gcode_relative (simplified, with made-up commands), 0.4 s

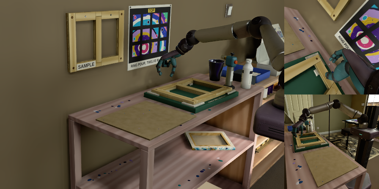R 747 -163 123, 6 2 -100, 91 41 7, 42, tips 15 19 125, 23 76 125, 6 76 125, -10 40 66, -21 39 60. Base. Camera -258 1336 584, 58 -75 -31, -78 -62 3

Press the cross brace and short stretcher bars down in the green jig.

G91 G1 X-20.6 Y-67.2 Z23.5 A0.0 B0.0 C10.4 S42.0
